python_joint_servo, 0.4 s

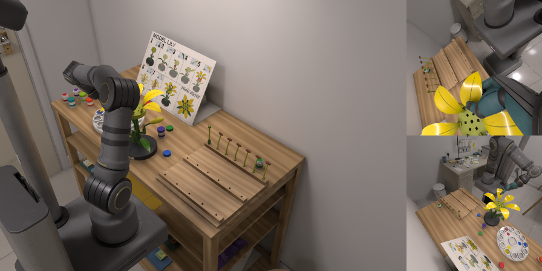R joints -14 27 67 100 -56 94 -102, 335 285 253, 90 -11 -41, -41 -47 -78, 0, tips 14 35 102, 18 47 104, 4 46 101. Torso joints 594. Base. Camera -238 -669 1022, 54 55 -64, 71 -70 0
arm.servo_j([-0.245, 0.476, 1.165, 1.741, -0.973, 1.638, -1.777])
arm.gripper.move(0.000)
arm.move_thumb(0.014, 0.035, 0.102)
arm.move_index(0.018, 0.047, 0.104)
arm.move_middle(0.004, 0.046, 0.101)
torso.move(0.594)
base.move(0.000, 0.000, 0.000)

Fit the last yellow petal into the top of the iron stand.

arm.servo_j([-0.254, 0.492, 1.151, 1.761, -0.986, 1.618, -1.754])
arm.move_thumb(0.015, 0.046, 0.098)
arm.move_index(0.017, 0.040, 0.101)
arm.move_middle(0.004, 0.041, 0.098)
